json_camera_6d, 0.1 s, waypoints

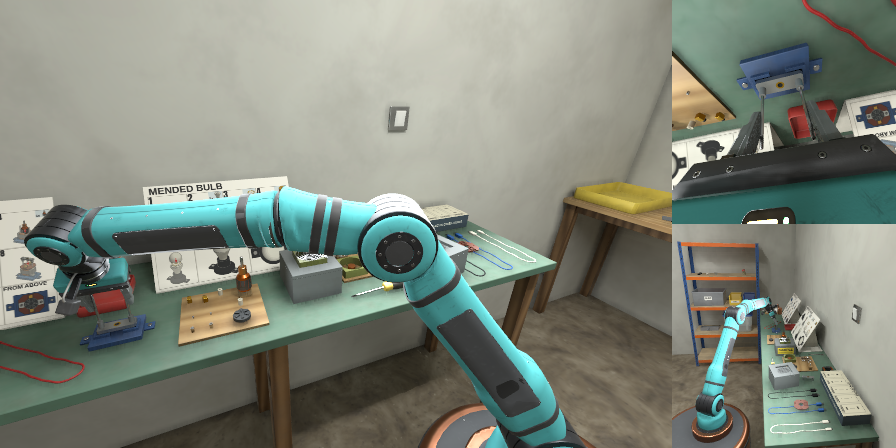R -497 172 682, -19 68 71, -92 13 -37, 62. Camera 521, 2 -92 -39
{"arm": {"position": [-0.497, 0.172, 0.682], "rotation": [0.343, 0.722, -0.600, -0.919, 0.128, -0.372], "gripper": 0.062}}

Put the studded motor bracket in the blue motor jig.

{"arm": {"position": [-0.497, 0.177, 0.684], "rotation": [0.349, 0.719, -0.601, -0.918, 0.134, -0.373], "gripper": 0.052}}
